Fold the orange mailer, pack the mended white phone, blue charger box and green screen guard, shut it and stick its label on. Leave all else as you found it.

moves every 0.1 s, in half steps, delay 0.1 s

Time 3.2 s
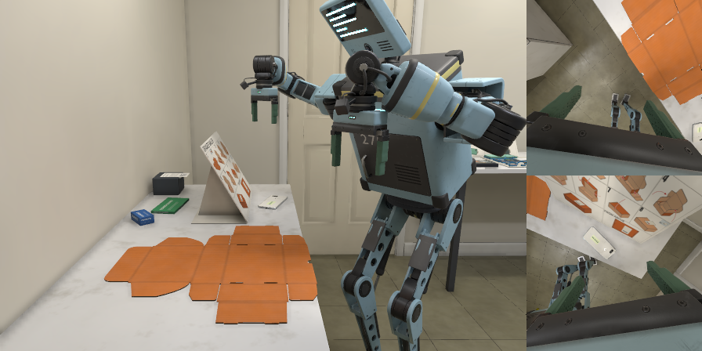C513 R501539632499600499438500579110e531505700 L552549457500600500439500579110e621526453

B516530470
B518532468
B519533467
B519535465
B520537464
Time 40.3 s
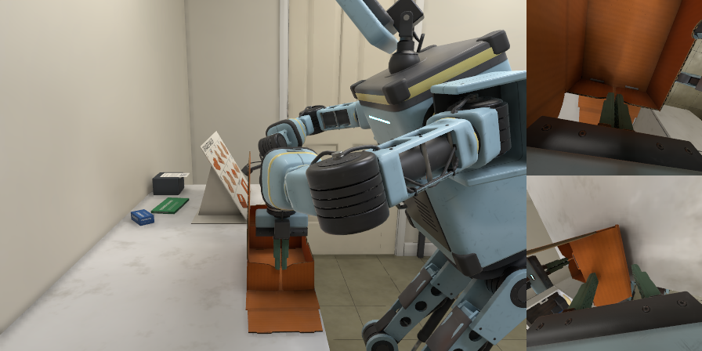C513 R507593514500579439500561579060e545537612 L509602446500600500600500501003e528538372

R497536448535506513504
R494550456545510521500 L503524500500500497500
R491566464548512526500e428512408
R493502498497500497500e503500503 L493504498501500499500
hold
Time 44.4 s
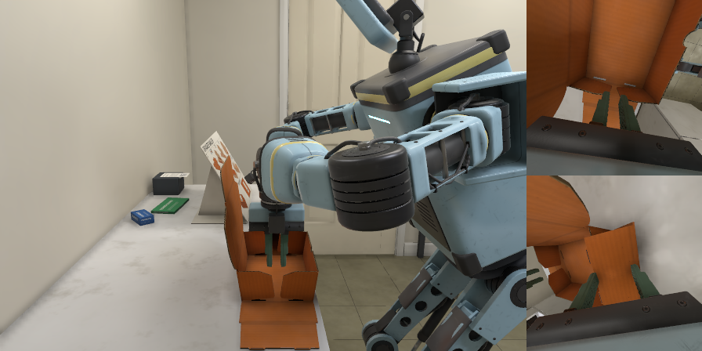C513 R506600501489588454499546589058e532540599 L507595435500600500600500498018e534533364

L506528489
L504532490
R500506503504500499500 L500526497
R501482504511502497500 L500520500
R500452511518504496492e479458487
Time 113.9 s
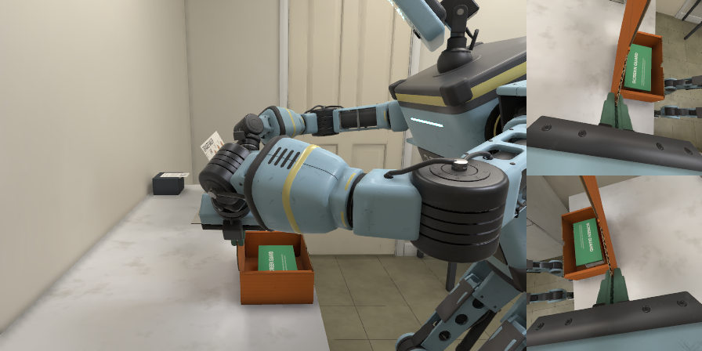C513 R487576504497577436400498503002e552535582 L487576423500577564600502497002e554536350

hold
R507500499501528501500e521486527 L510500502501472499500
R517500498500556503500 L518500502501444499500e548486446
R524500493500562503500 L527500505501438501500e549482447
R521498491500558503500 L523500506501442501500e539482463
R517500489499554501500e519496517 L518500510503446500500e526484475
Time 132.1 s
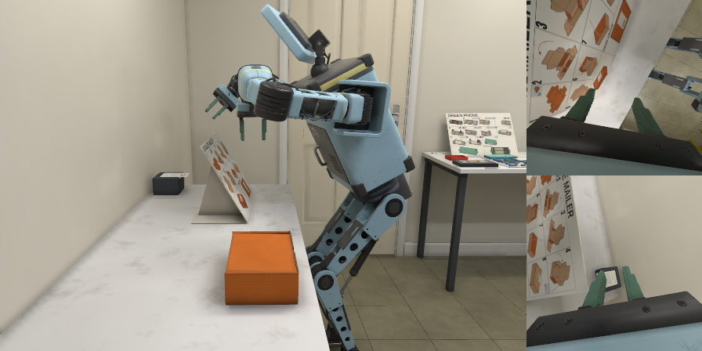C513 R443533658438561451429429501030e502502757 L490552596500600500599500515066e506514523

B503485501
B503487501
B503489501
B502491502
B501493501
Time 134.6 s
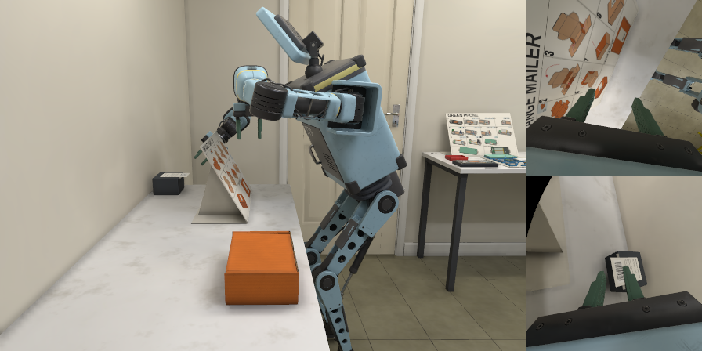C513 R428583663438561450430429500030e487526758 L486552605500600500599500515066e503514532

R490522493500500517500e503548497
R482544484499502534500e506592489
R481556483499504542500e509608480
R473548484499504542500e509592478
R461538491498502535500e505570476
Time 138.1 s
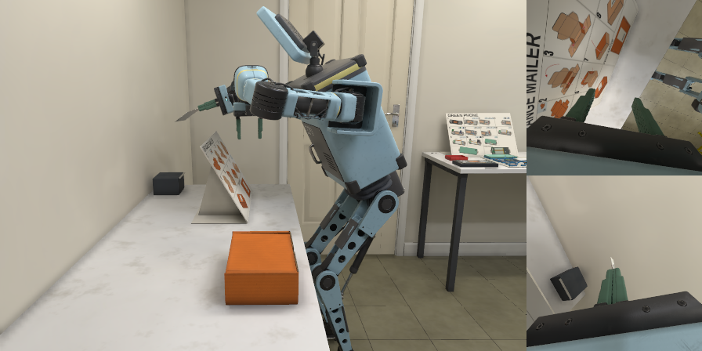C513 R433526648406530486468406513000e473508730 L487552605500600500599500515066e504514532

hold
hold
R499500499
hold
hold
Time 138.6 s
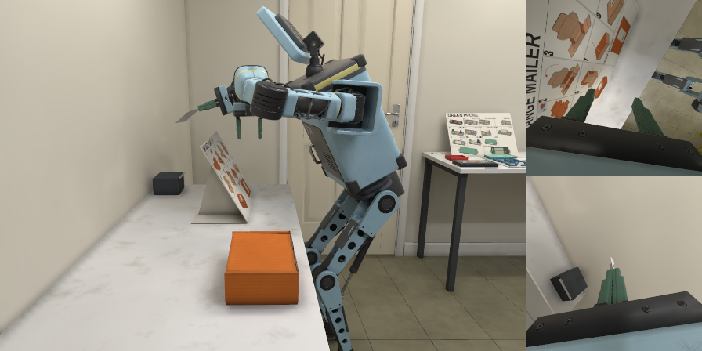C513 R433526647406530486468406513000e473508730 L487552605500600500599500515066e504514532

R501500499
hold
hold
B500503502
B500507504
B500510506
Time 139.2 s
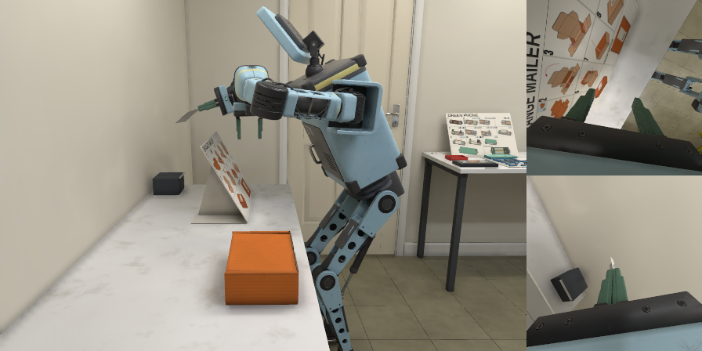C513 R433526646406530485468406513000e473508729 L487552604500600500599500516066e504514532

B501513508
B501517510
B501520512
B501523514
B501526516
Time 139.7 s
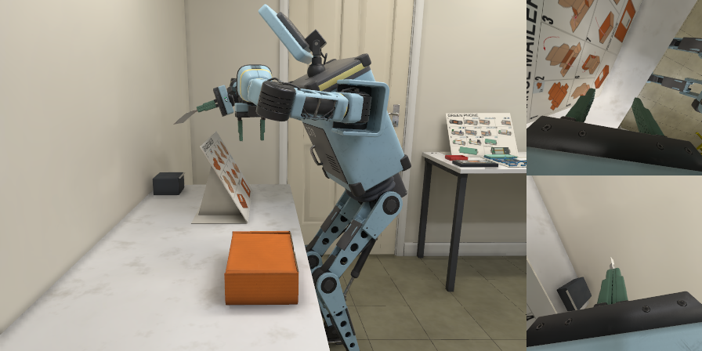C513 R434526632406530482468406512000e471508718 L489552592500600500598500519066e508514522

B501528517
B501530518
B501533520
B500535521
B501536522
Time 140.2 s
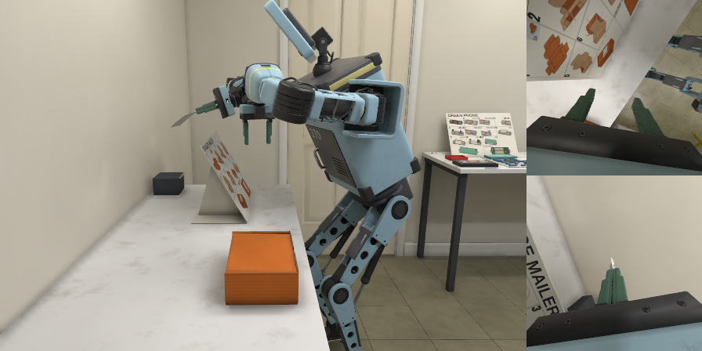C513 R438526606408530475467406510000e469508696 L496552570500600500597500526066e519514502

B501537522
B501538523
B501539524
B501539524
B501540524
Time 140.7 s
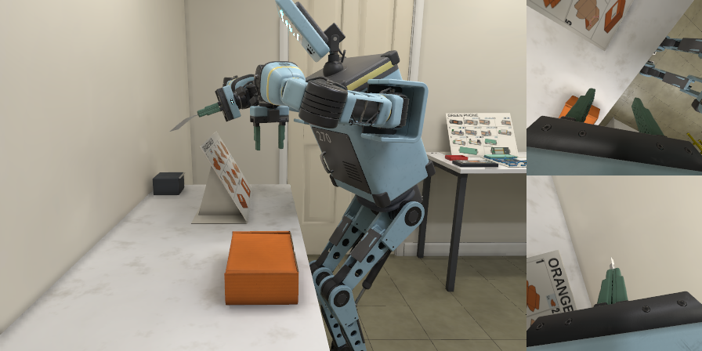C513 R445526574410530468466406507000e468508666 L506552543500600500594500534066e535514478

B501539524
B501538523
B501538523
B501537522
B501535521
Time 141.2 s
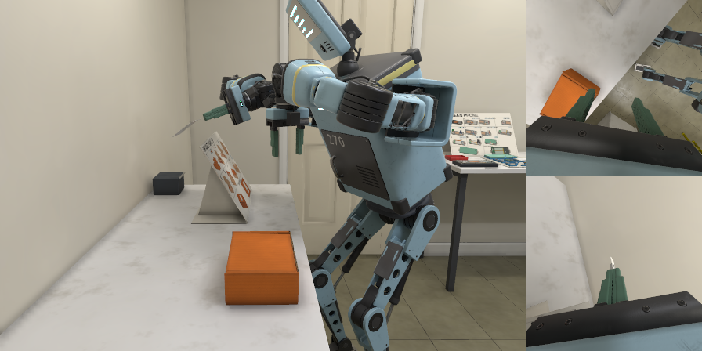C513 R455526542414530460466406504000e470508636 L518552517500600500591500542066e553514454

B501533520
B501530519
B501528517
B501525515
B500523514
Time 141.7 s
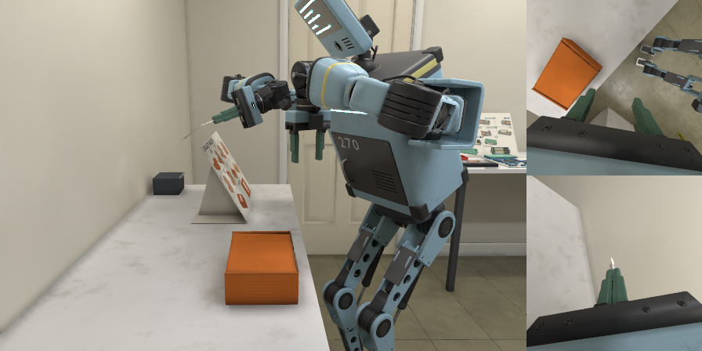C513 R465526517417530454466406501000e473508611 L530552496500600500587500549066e570514436

B500520512
B501517510
B501514508
B500510506
B500506504
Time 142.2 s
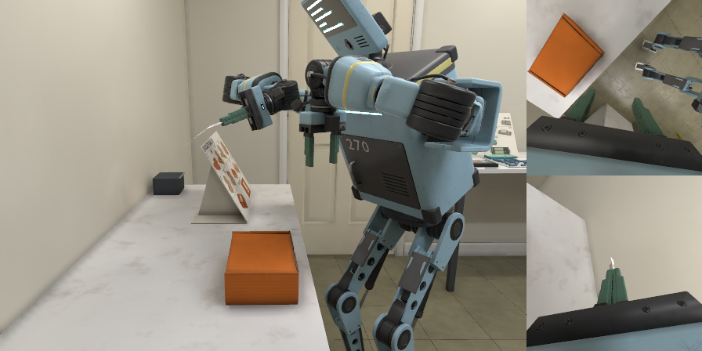C513 R472526504418530451465406500000e476508597 L537552485500600500585500552066e580514425

R500500503499500501500
hold
hold
hold
hold
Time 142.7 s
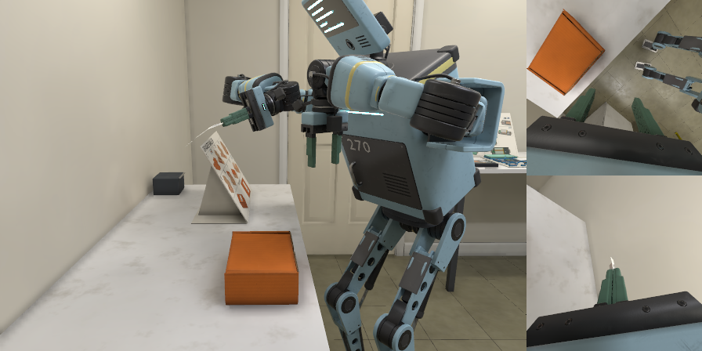C513 R472526503418529450466406500000e477508594 L538552484500600500585500552066e582514424

R523536475 L451496481504510502460
R543570453 L400490460510522502460
R551588440 L378494448514530503460
R552586442e520544408 L379500447517534506460
R555584445e526544411 L391520447517538509465
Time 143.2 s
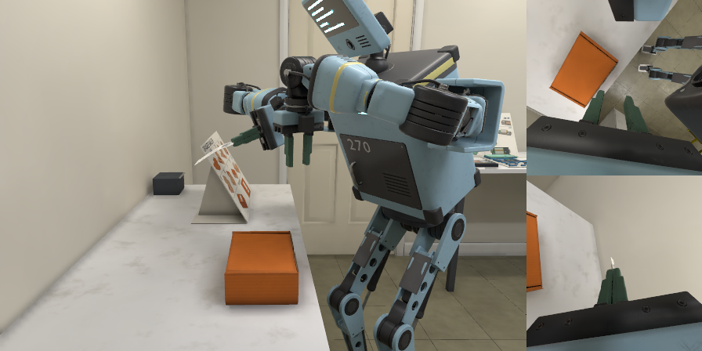C513 R481541493418529450466406500000e478515582 L518550476499600508593497537028e578516426

R555582445e530550419 L402542444517540509500
R554584443499498499500e536556424 L416568439515536510500
R552584442e540554429 L431586436513528510500
R554586443e545556432 L442600437508522509500
R555582445e552556436 L450594442507516507500
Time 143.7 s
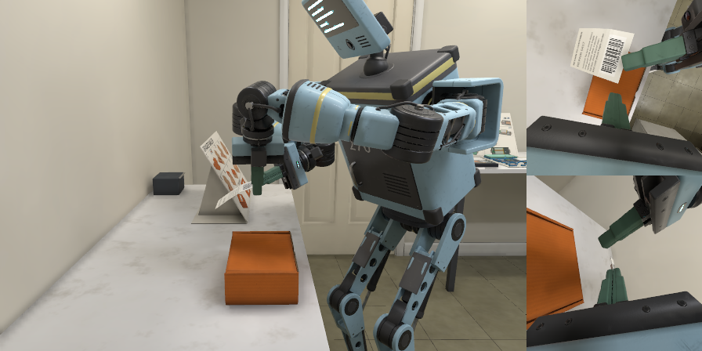C513 R493561479419529450466406501000e487529560 L497563462498597523600500509000e571525432

R553582446e555554442 L471560464503508506500
R551578449 L489524486
R532548467
hold
L499500501500500500500
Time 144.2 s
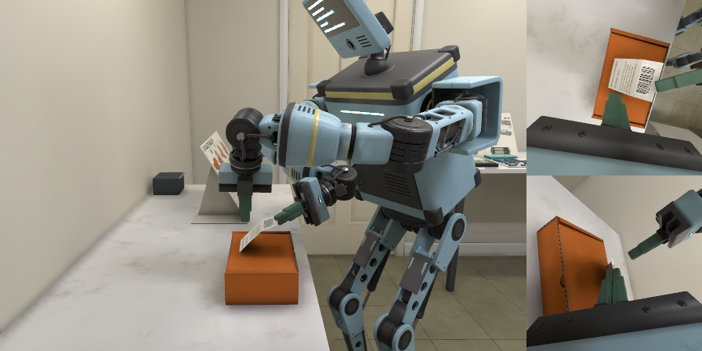C513 R505581465418529450466406500000e500542545 L490576454496597526600504501000e568531435

R499500501501498499500
hold
R501502501500500500500
R507520504500504500500
R514538506500508500500 L504504504
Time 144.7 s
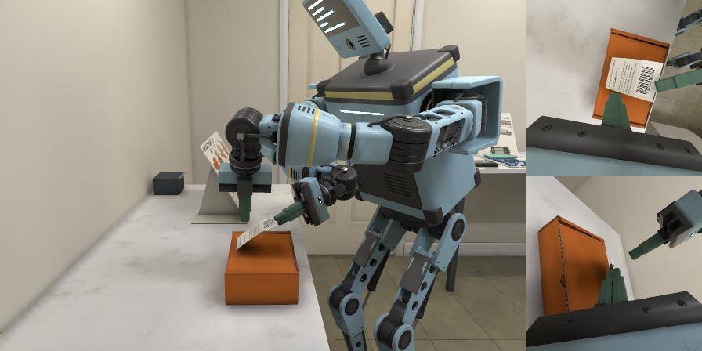C513 R505581465419530450466406500000e500542545 L490576454496597526600504501000e568531435

R515546505 L519530529494502500500
R514544500 L534558553487504501500
R511538500 L537574559486502500500e519530490
R510532502 L531574550489500500500
R506520500 L521560527494500500500
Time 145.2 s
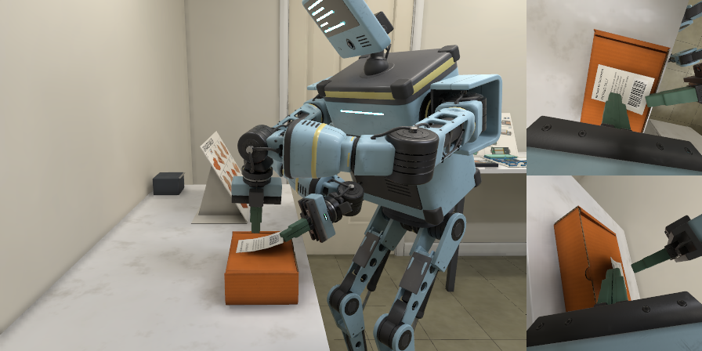C513 R509593466417530453466406501000e505550544 L496589464497598518600504500000e571536433

L513548510
L503530500500500500500
L501522499
hold
L500512500
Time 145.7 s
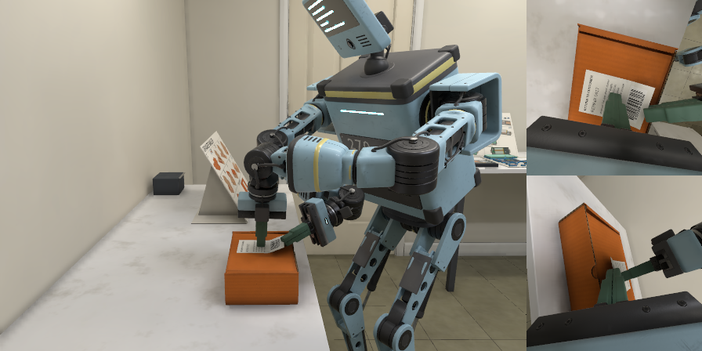C513 R509595466417530453465406501000e506551544 L498597467496599516600504500000e573541433

hold
hold
R503494500499500501513
R510492499
R551492498e526500475
R586496498500500500487e547508463 L500506500
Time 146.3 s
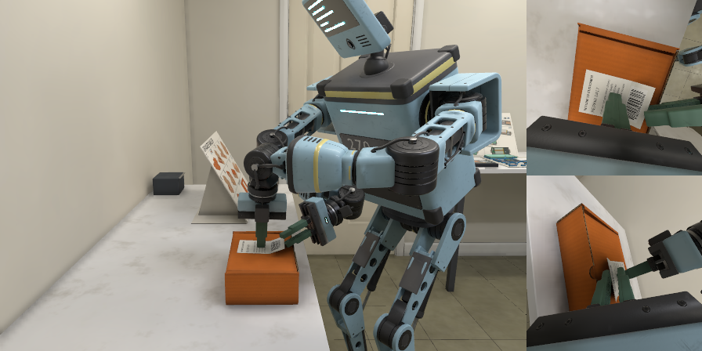C513 R510594466417529453466406502013e506551543 L498598467497599516600503500000e573541433

R559524498 L506488500
R511552500 L516474499
R487546501 L541480499
R482522501 L565500499
R489506500 L551518498e537504475
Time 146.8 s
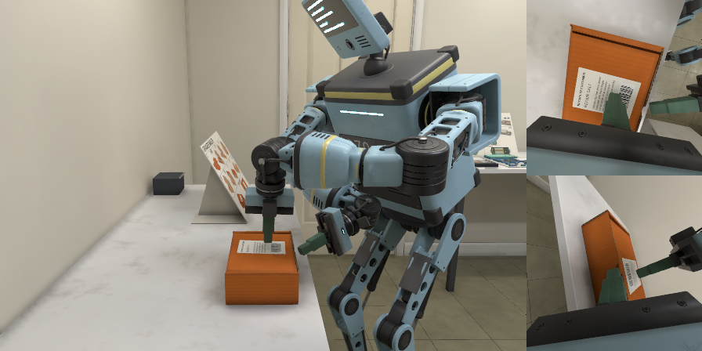C513 R519601466417529453466406502000e514556539 L505595467497599516600504500000e576541430

L518524499
L500516500
L497506500
L492486500
L476472501
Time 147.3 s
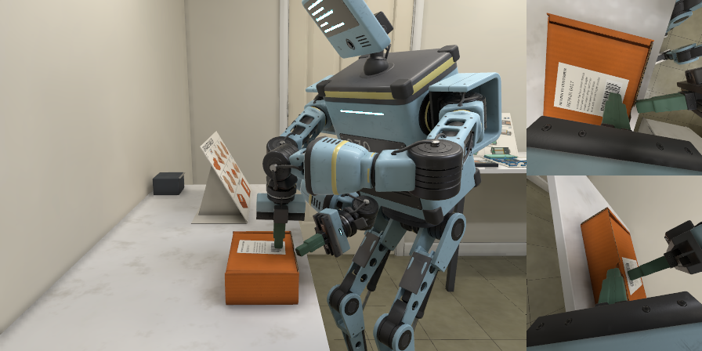C513 R518602466417529453466406502000e513556540 L509598466497599516600503500000e581542427

L441476502
L408492502
L392500503
L425512503
L470524501
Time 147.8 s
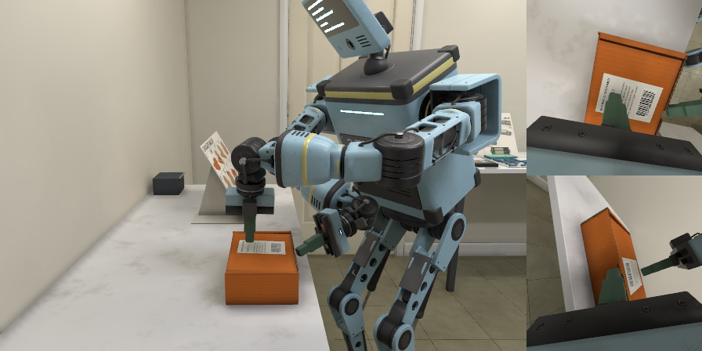C513 R518602466417529453466406502000e513556540 L489594467497599516600503499000e567539438

L496522498499500501500
L501510499
L518504499
L544502499
L562502498e551502452
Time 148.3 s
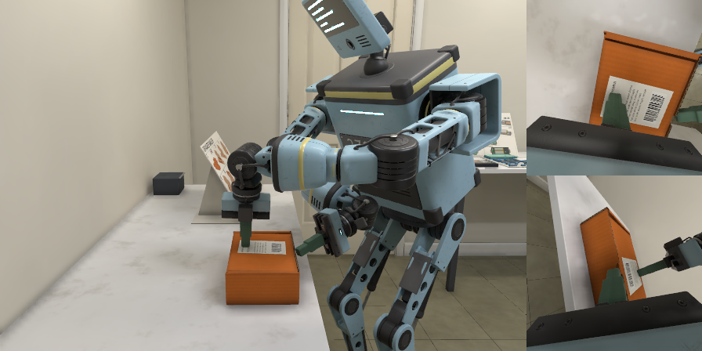C513 R518602466417529453466406502000e513556540 L490597467496599516600504499000e565541440

L569502497
L571504499
L566502500
L547502500
L520500500
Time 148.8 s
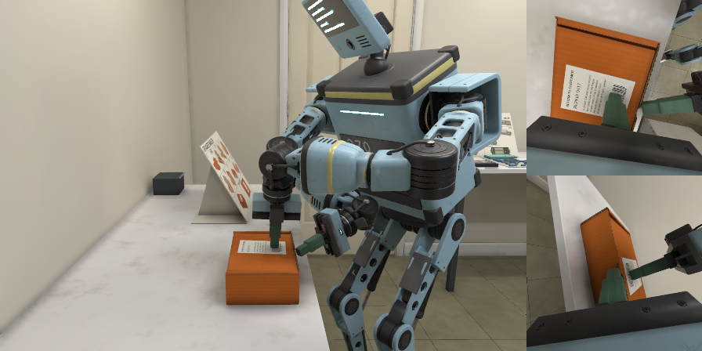C513 R518602466417529453466406502000e513557540 L508598467496599515600504499000e579542428

L503500500
hold
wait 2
R499500501
R497500503
hold
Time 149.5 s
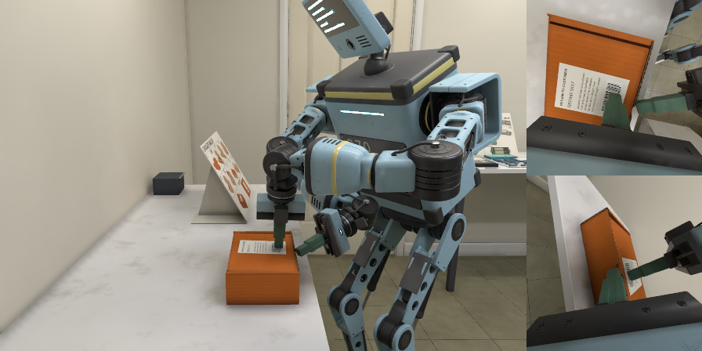C513 R518602466417529453466406501000e513557540 L509598466497599516600503499000e581542427

hold
L500504500
L500508500
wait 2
L492492500
L476478501
L441478502
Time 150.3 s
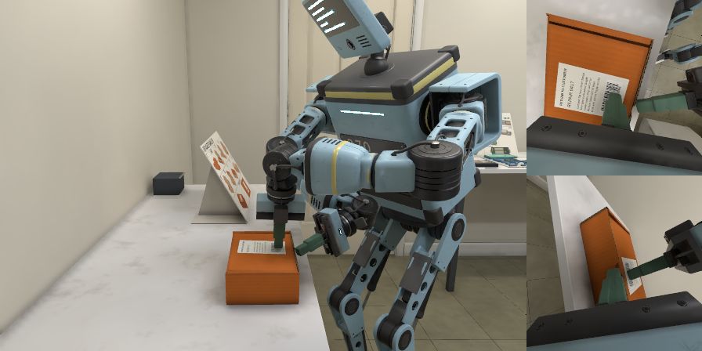C513 R518602466417529453466406502000e513557540 L509598466497599516600503499000e580542427

L408492502
L392500503
L424512501
L469524499e475500526
L496524498
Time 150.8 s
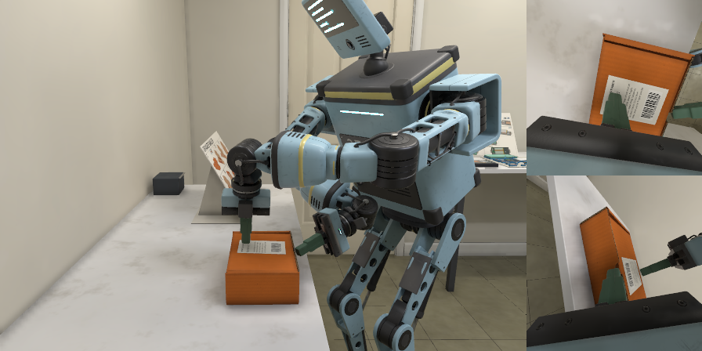C513 R518602466417529453466406502000e513556540 L488596467497599516600503499000e564540441

hold
hold
hold
L526508498
L551506498
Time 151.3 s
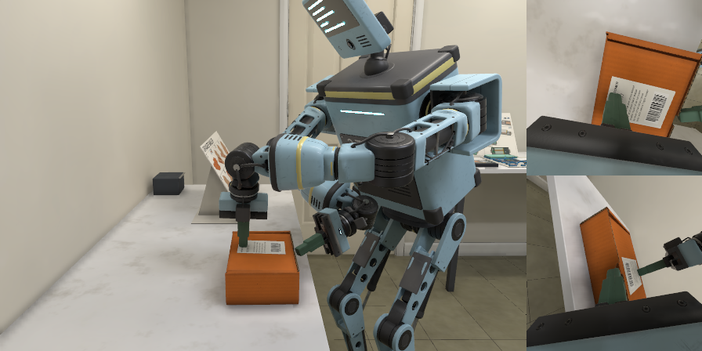C513 R518602466417529453466406502000e513556540 L488597467496599516600504499000e564540441

L568506499
L574506499
L574506499
L566506500
L544506499
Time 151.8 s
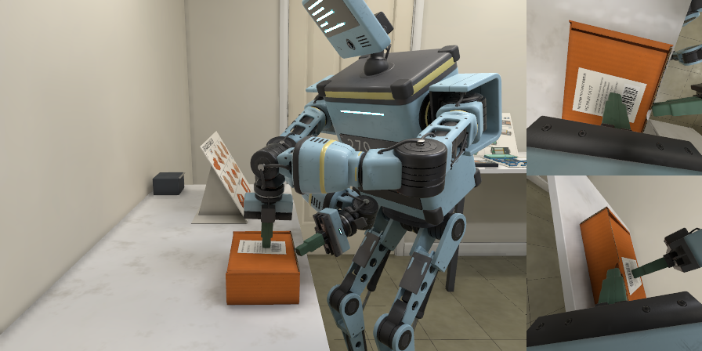C513 R518602466417529453466406501000e513556540 L504598467496599515600504499000e577542430

L517504500
hold
hold
R507490504 L500474500
R511476509500500500540 L496444493500500500540e496466493
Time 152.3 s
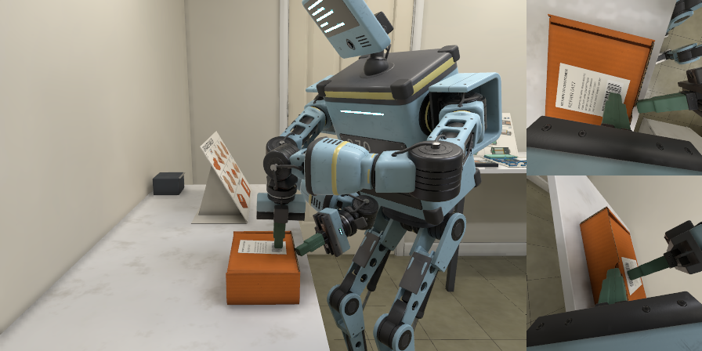C513 R518602466417530453466406501000e513556540 L509598467496599515600504499000e581543427

R497450508500500500540 L477416458500500500540
R473428507500500500540e460452508 L462408423500500500540
R459416506500500500540e453442512 L451400403500500500540
R460422505500500500540e459448515 L455408407500500500540
R476450504500500500533 L473442443500500500535
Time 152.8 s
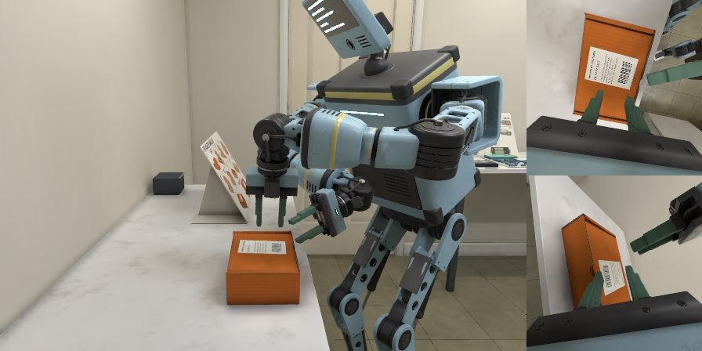C513 R515587468417530453466406502047e506548542 L502577453496599516600504499045e578531426

L490480481
R500498500
hold
R499494501
R498464510
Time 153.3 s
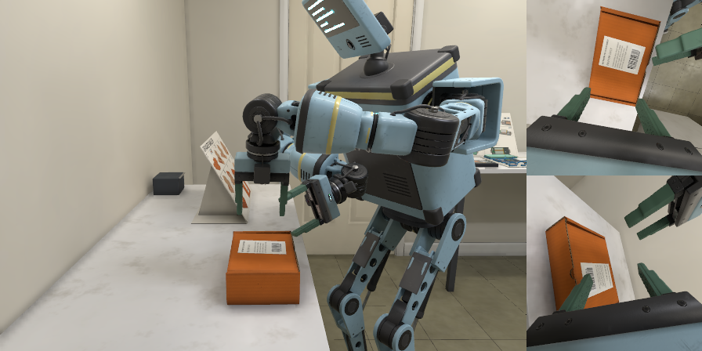C513 R512580469417530453466406502080e503544543 L499570445496599516600504499080e576526427

R500428520
R500410523e477450508
R498414521e481450507
R498446513
R500480506
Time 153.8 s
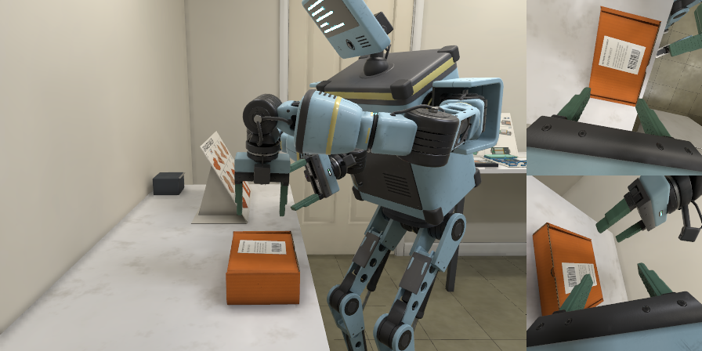C513 R511563473417530452466406502080e498534545 L499570446496599516600504499080e576527427

hold
hold
hold
hold
hold
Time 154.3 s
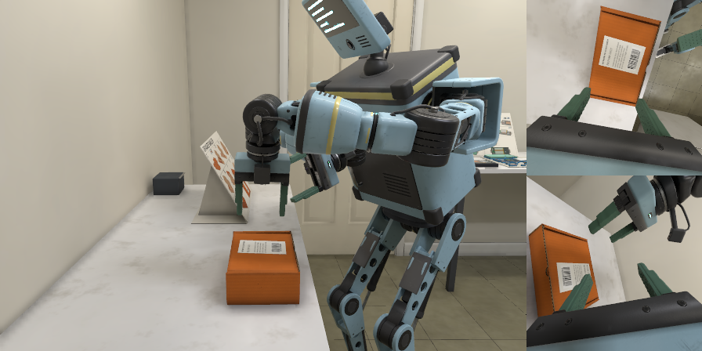C513 R511560474417530453466406502080e498533545 L499570446496599516600504499080e576527427

hold
hold
hold
hold
